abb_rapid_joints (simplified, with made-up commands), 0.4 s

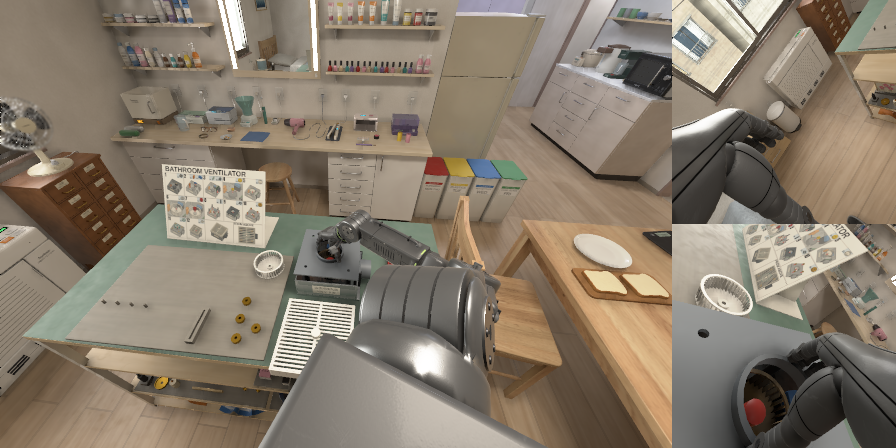R joints -26 44 28 94 47 -48 4, 372 -563 131, 3 -1 -100, 94 -34 3, 81, tips 14 -11 103, 18 89 104, 3 90 105, -11 86 102, -23 84 88. L joints -56 73 75 129 79 -75 23, 383 415 421, 0 0 -100, -100 0 0, 81, tips 13 10 103, 18 -89 104, 3 -90 105, -11 -90 102, -24 -88 86. Torso joints 880. Base. Head -62 42. Camera 90 -74 757, 34 -66 -67, -89 -46 0
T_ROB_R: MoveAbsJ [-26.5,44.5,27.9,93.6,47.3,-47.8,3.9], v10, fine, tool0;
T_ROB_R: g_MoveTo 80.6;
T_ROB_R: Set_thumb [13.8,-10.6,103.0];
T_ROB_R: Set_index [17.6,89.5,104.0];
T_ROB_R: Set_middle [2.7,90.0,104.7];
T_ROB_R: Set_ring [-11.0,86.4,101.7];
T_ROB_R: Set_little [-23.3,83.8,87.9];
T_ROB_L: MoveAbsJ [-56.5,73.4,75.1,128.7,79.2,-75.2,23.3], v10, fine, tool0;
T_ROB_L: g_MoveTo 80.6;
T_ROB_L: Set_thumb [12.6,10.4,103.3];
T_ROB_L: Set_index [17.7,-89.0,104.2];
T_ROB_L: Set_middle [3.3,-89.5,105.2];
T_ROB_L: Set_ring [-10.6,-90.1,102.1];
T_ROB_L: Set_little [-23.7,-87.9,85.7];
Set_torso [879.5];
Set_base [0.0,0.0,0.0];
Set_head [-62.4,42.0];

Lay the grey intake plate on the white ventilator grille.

T_ROB_R: MoveAbsJ [-32.5,40.0,31.6,108.9,40.5,-54.4,12.0], v200, fine, tool0;
T_ROB_R: g_MoveTo 72.9;
T_ROB_R: Set_thumb [10.8,26.4,104.0];
T_ROB_R: Set_index [16.7,66.9,107.9];
T_ROB_R: Set_middle [3.2,76.7,105.8];
T_ROB_R: Set_ring [-10.6,78.5,102.8];
T_ROB_R: Set_little [-23.2,84.5,87.6];
T_ROB_L: MoveAbsJ [-56.5,73.3,75.1,128.7,79.3,-75.2,23.2], v10, fine, tool0;
Set_base [0.0,0.1,0.0];
Set_head [-62.3,41.9];
